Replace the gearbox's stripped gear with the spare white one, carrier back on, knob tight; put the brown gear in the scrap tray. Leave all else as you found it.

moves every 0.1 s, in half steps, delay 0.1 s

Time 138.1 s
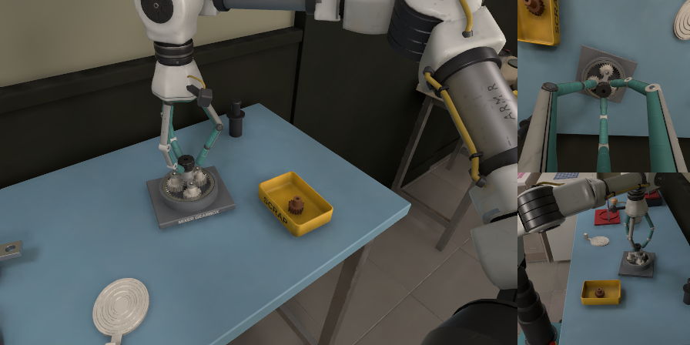C539 R467604385500600500410500456034t500477698i520512699m479512699e555529371

R500498496500356500500i503501500
R500498496502354500500t500498501i502501500m499501500e503524512
R500498496502352500500
R500498496500352500500t500499500
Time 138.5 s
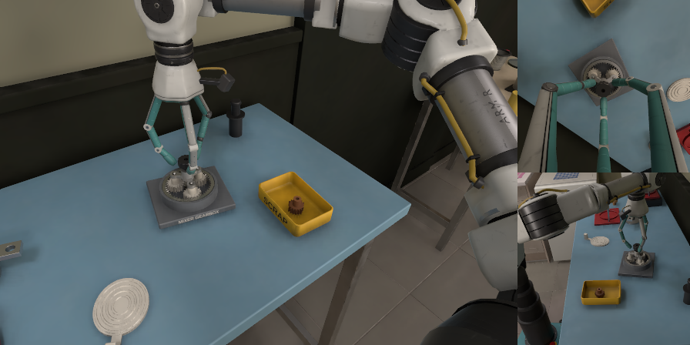C539 R467604385500600500471500404038t500475699i522513699m477513699e555533373

R498498498500352500500t500499500
R500500498500352500500e501524510
R500498498500352500500
R500498496500352500500
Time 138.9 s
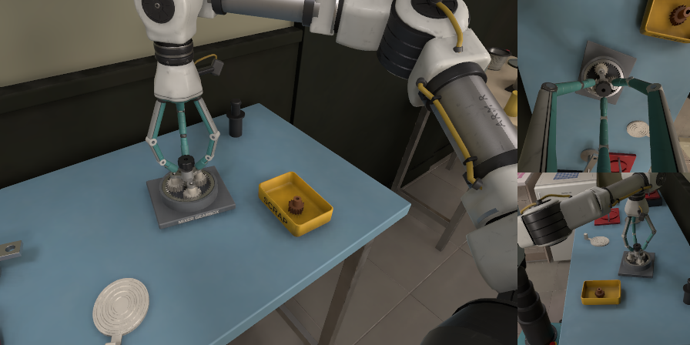C539 R467604385500600500551500414039t500474699i522513699m477513699e555536374

R500498496502352500500
R498498496500352500500
R500498496500352500500e500516506
R500498496500352500500
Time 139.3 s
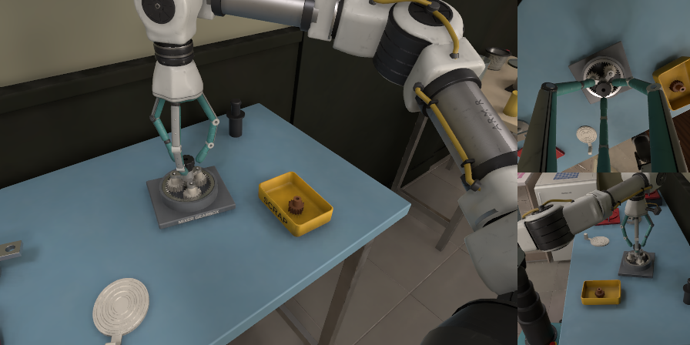C539 R467604385500600500598500480039t500474699i522513699m477513699e555540375

R498496496500352502500
R500498496500352500500
R500498498500352500500
R500498498502352500500
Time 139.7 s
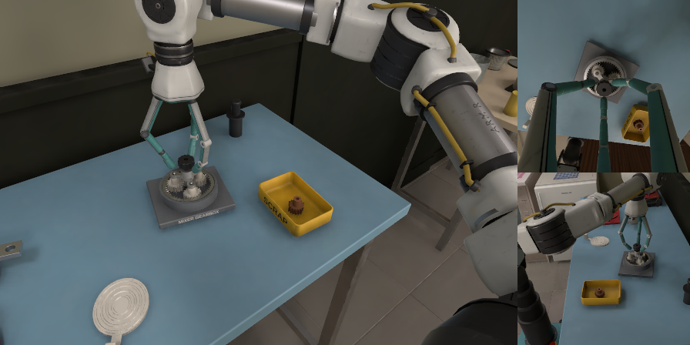C539 R467604385500600500581500559039t500474699i522513699m477513699e555542376

R498498496500352500500
R500498496500352500500e502514504
R500498496500352500500
R500498496500352500500
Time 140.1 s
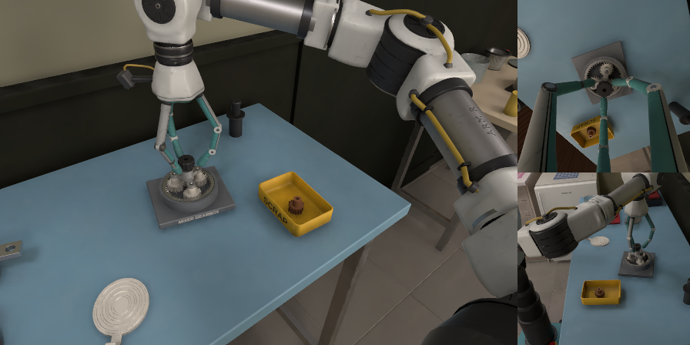C539 R467604385500600500521500598039t500474699i522513699m477513699e554544377

R500498496500352500500
R498498498500352500500
R498498498500356500500
R500496496500374500500
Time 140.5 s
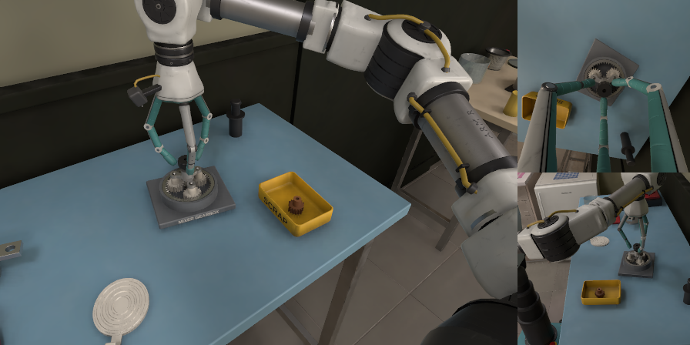C539 R467604385500600500435500576039t500474699i522513699m477513699e554547377

R500496496500398500500t500502500i498499500m502499500e502506502
R500498496500432500500t500504500i496498500m504498500
R500498498500466500500t500504500m504498500
R498500496502516500500t500504500i496498500m504498500
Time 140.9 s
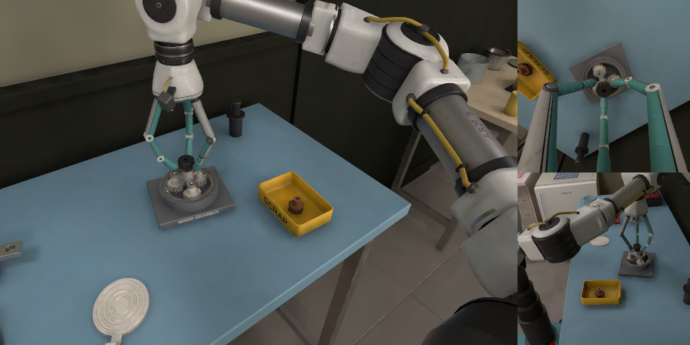C539 R467604385500600500412500548031t500478699i519511699m481511699e554547378

R498498498502564500500t500501500i498499500
R498498496500604500500t500505499i492496498m508495498
R500498496500628500500t500510497i486493495m514491495
R500498496500630500500t500509497i488494495m512492495e502492498
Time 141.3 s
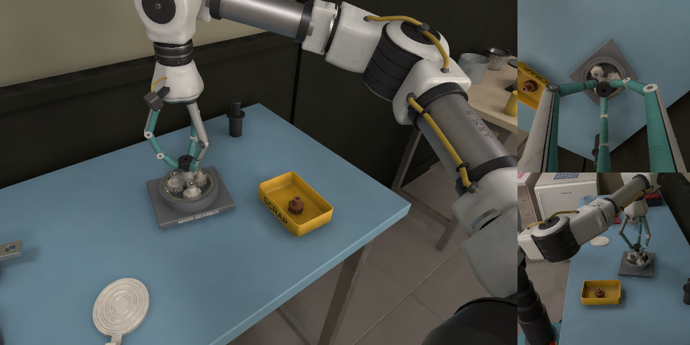C539 R466604385500600500442500582026t500481699i517509699m483511699e554547377

R500498496500618500500t500509497i487493495m514491495
R500496496500582500500t500510497i485492494m516491494
R500496496500546500500t500508497i486493495m514492495
Rt500506498i488494496m511493496
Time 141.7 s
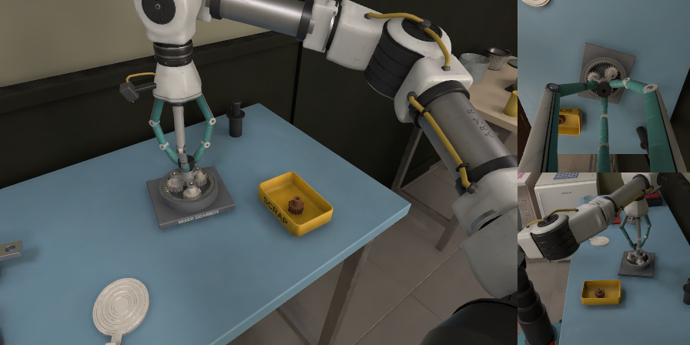C539 R466604385500600500493500600025t500481698i517509699m483511699e554546377

hold
hold
hold
R500496496500534500500
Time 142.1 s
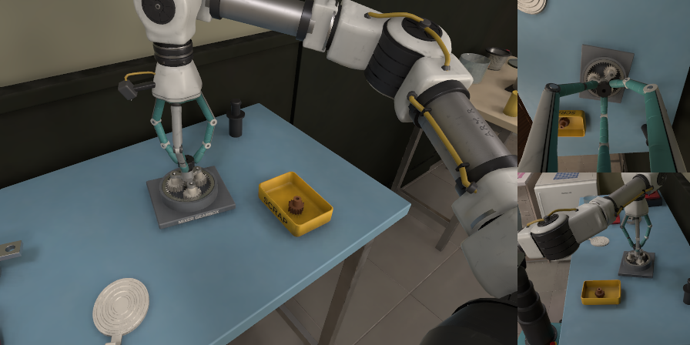C539 R466604385500600500494500600025t500481698i517509699m483511699e554545377

R500496496500572500500
R500496496500608500500e506490498
R500498496500628500500
R502498496500630500500
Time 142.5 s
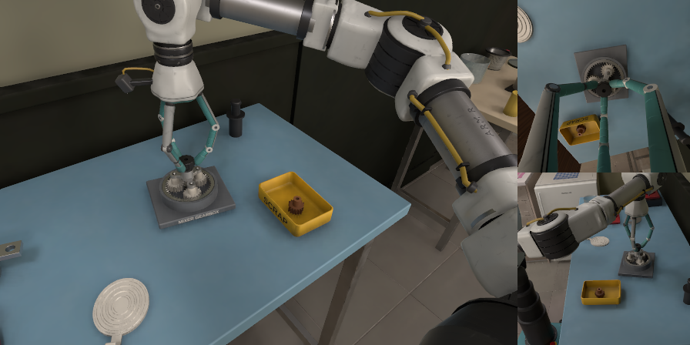C539 R466604385500600500542500591025t500481698i517509699m483511699e554544377

R502498496500618500500t500507498i487495496m512492496
R500496496500582500500t500509498i484494495m514491495
R500496496500546500500t500511497i482493494m515490494
Ri481493494m516489494
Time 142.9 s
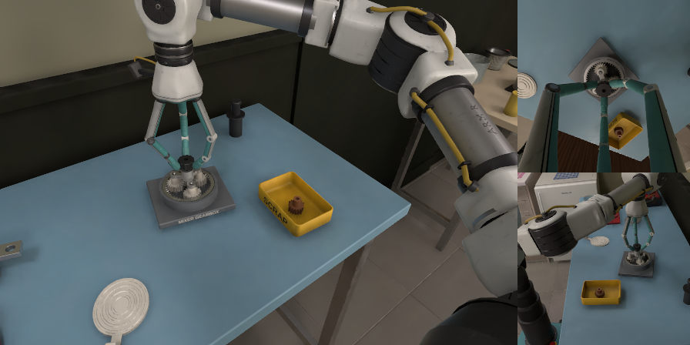C539 R466604385500600500582500557025t500481698i517508699m484511699e555543376

hold
hold
hold
R500496496500526500500
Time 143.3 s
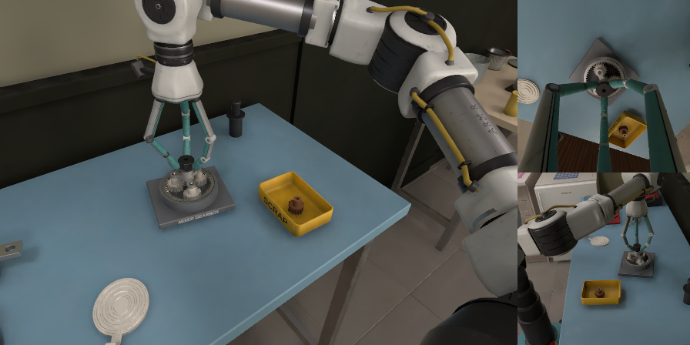C539 R466604385500600500584500555025t500481698i517508699m484511699e555543376

R500496494500554500500
R500496496500574500500e504486496
R500498496500578500500
R500496496500558500500i480494493m514487493
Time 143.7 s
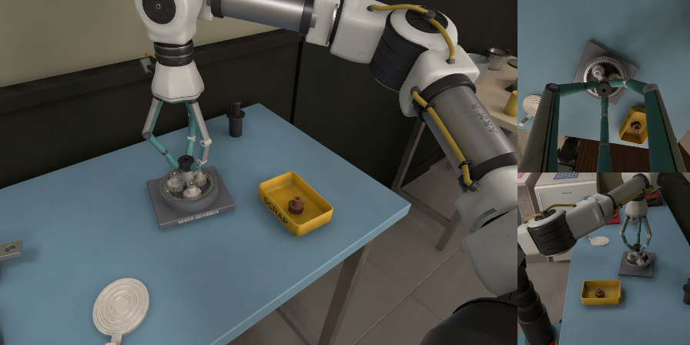C539 R466604385500600500598500520025t500481698i518507699m486512699e555541376

hold
Ri478498493m512485494
hold
Ri477499493m511483494
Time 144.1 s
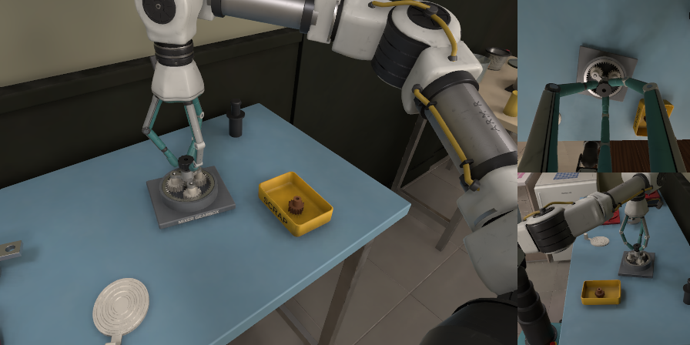C539 R466604385500600500599500511025t500481698i518506699m486513698e555540376

hold
R500498496502510500500i477500493m510482494
R500498496502524500500
R500496496500538500500i476501493m510481494
R500496496500546500500i476502493m509480494
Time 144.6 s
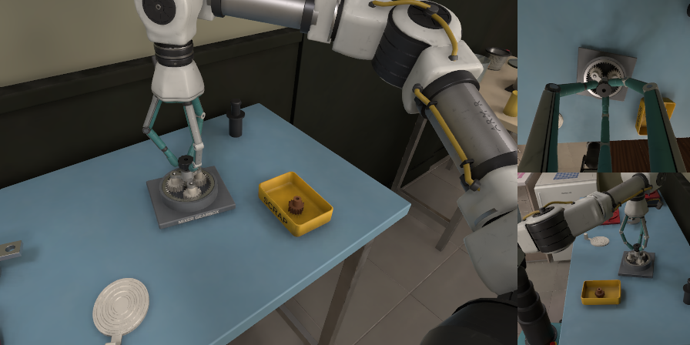C539 R466604385500600500600500502025t500481698i519505698m486513698e555540376

R500496496500540500500i475504493
R500496496500528500500t501511496m509478493
hold
hold
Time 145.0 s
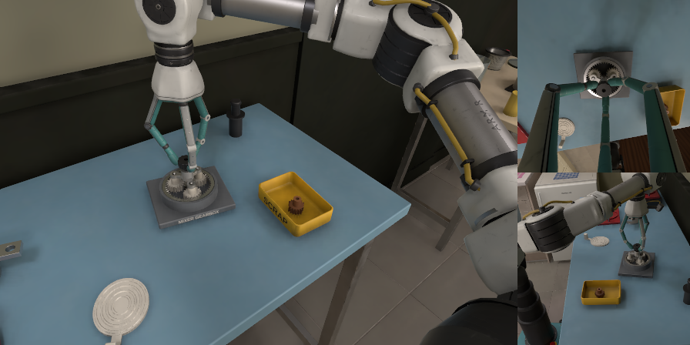C539 R467604385500600500599500485025t500481698i519505698m486513698e555540375

hold
hold
Rt500506498i489500497m505491497
R500494496t500500501i500500501m500500501
Rt500499500i500501500m499500500
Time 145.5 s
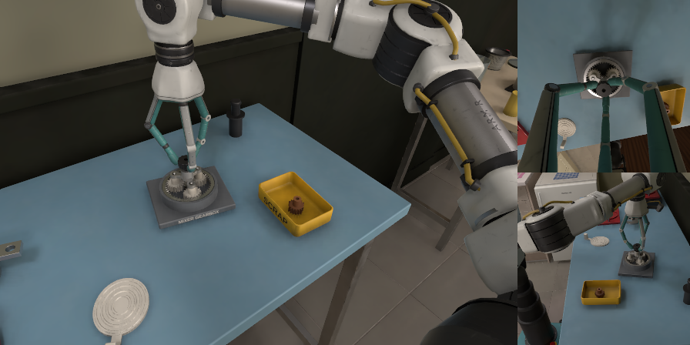C539 R466604385500600500599500484028t500480699i521503699m486515699e555540375

R500490496
R500478496t500499499i499503499m499499499
R500458496t500499500i500502500m499500500
R500426496t500492500i506507500m492503500
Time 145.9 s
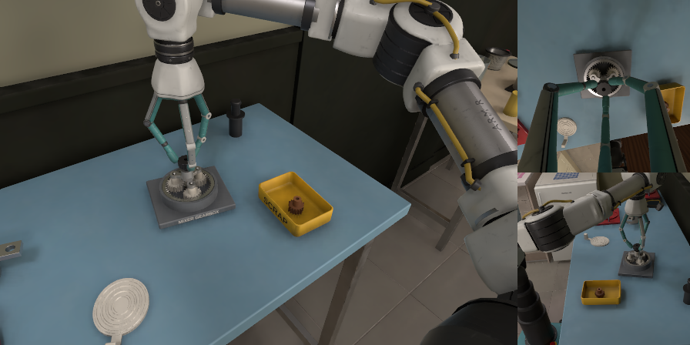C539 R466600385499600500599500483030t500478698i521506699m484514699e555538375

R500402496t500489501i508509501m489503501
R500398496i506508501m490502501
R500408496
R500436496i501502500m497500500
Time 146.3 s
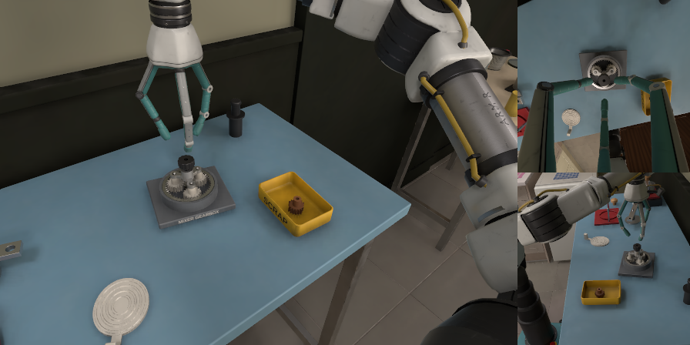C539 R467586385499600500599500483050t500468699i528515700m473517700e553532372

R500460496
Ri500501500
hold
hold
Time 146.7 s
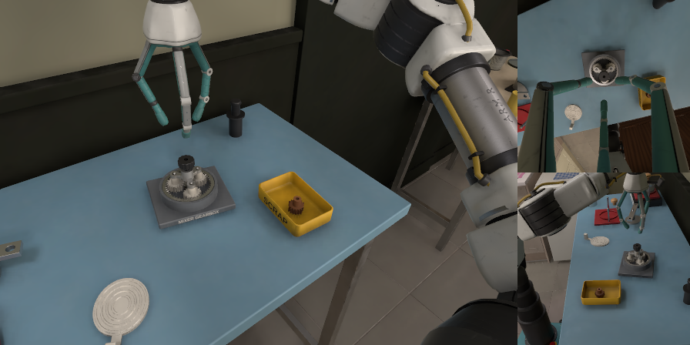C539 R467582385500600500599500483052t500468699i528516700m472517699e552530371

hold
hold
hold
hold
R498500498
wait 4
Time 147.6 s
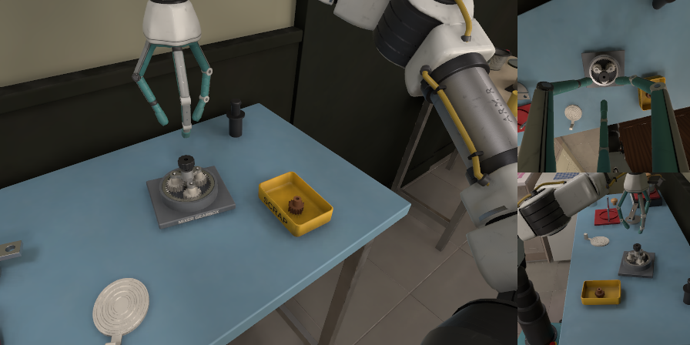C539 R466582385500600500599500483052t500468699i528516700m472517699e552530371

hold
hold
hold
hold
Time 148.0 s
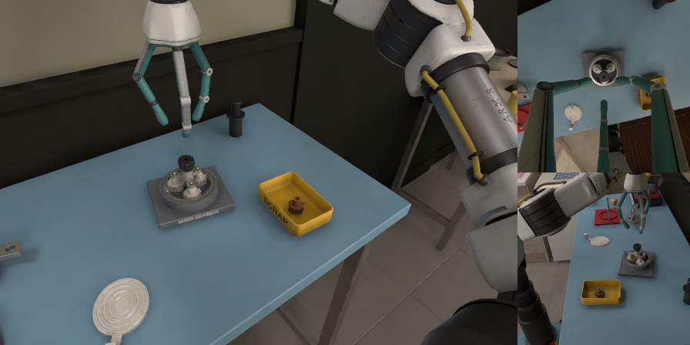C539 R466582385500600500599500483052t500468699i528516700m472517699e552530371

hold
hold
hold
hold
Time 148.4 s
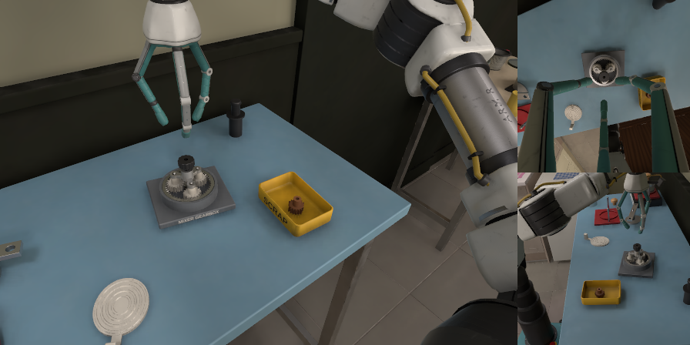C539 R466582385500600500599500483052t500468699i528516700m472517699e552530371

done
